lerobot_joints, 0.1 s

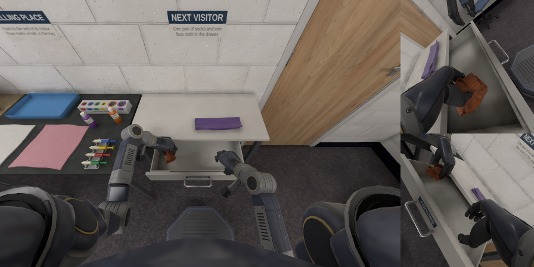R joints 6 -28 -10 124 19 -53 -34, 345 -101 845, 19 8 -98, 85 49 20, 48, tips 15 16 124, 21 78 125, 4 79 125, -12 79 121, -27 80 109. L joints 46 20 -45 82 51 -90 -79, 433 169 788, 0 -1 -100, -17 99 -1, 2, tips 17 -42 122, 22 -60 125, 4 -58 124, -13 -54 122, -28 -56 109. Torso joints 609. Base. Head 0 55. Camera 103 1 1459, 57 0 -82, 0 -100 0
{"right_j1.pos": 5.7, "right_j2.pos": -28.2, "right_j3.pos": -10.0, "right_j4.pos": 124.0, "right_j5.pos": 19.2, "right_j6.pos": -53.0, "right_j7.pos": -34.4, "right_grip.pos": 50, "right_thumb_x.pos": 15.4, "right_thumb_y.pos": 15.5, "right_thumb_z.pos": 124.2, "right_index_x.pos": 20.9, "right_index_y.pos": 78.4, "right_index_z.pos": 125.3, "right_middle_x.pos": 4.1, "right_middle_y.pos": 79.1, "right_middle_z.pos": 125.4, "right_ring_x.pos": -12.4, "right_ring_y.pos": 79.3, "right_ring_z.pos": 121.5, "right_little_x.pos": -27.3, "right_little_y.pos": 80.3, "right_little_z.pos": 109.1, "left_j1.pos": 45.8, "left_j2.pos": 19.8, "left_j3.pos": -44.8, "left_j4.pos": 82.2, "left_j5.pos": 50.8, "left_j6.pos": -89.8, "left_j7.pos": -79.3, "left_grip.pos": 2, "left_thumb_x.pos": 16.8, "left_thumb_y.pos": -42.0, "left_thumb_z.pos": 121.7, "left_index_x.pos": 21.7, "left_index_y.pos": -59.8, "left_index_z.pos": 125.2, "left_middle_x.pos": 3.9, "left_middle_y.pos": -58.0, "left_middle_z.pos": 124.3, "left_ring_x.pos": -12.7, "left_ring_y.pos": -54.0, "left_ring_z.pos": 122.1, "left_little_x.pos": -28.0, "left_little_y.pos": -55.9, "left_little_z.pos": 109.5, "t1.pos": 608.7, "forward.pos": 0.0, "left.pos": 0.0, "turn_left.pos": 0.0, "pan.pos": 0.1, "tilt.pos": 55.0}

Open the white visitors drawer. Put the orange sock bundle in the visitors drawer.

{"right_j1.pos": 5.8, "right_j2.pos": -10.0, "right_j3.pos": -0.3, "right_j4.pos": 118.5, "right_j5.pos": 30.0, "right_j6.pos": -74.7, "right_j7.pos": -44.3, "right_grip.pos": 52, "right_thumb_x.pos": 15.5, "right_thumb_y.pos": 14.5, "right_thumb_z.pos": 124.1, "right_index_x.pos": 20.8, "right_index_y.pos": 79.0, "right_index_z.pos": 125.3, "right_middle_x.pos": 4.1, "right_middle_y.pos": 79.7, "right_middle_z.pos": 125.3, "right_ring_x.pos": -13.0, "right_ring_y.pos": 80.2, "right_ring_z.pos": 122.0, "right_little_x.pos": -27.3, "right_little_y.pos": 81.9, "right_little_z.pos": 109.1, "left_j1.pos": 45.8, "left_j2.pos": 18.9, "left_j3.pos": -45.0, "left_j4.pos": 79.7, "left_j5.pos": 50.3, "left_j6.pos": -87.7, "left_j7.pos": -81.5, "left_grip.pos": 0, "left_thumb_x.pos": 18.0, "left_thumb_y.pos": -63.0, "left_thumb_z.pos": 111.6, "left_index_x.pos": 20.4, "left_index_y.pos": -43.9, "left_index_z.pos": 119.1, "left_middle_x.pos": 4.3, "left_middle_y.pos": -51.6, "left_middle_z.pos": 121.3, "left_ring_x.pos": -12.7, "left_ring_y.pos": -53.8, "left_ring_z.pos": 122.0, "left_little_x.pos": -27.9, "left_little_y.pos": -55.8, "left_little_z.pos": 109.5, "t1.pos": 609.3, "forward.pos": 0.1, "left.pos": -0.1, "turn_left.pos": 0.0, "pan.pos": 0.1, "tilt.pos": 55.0}
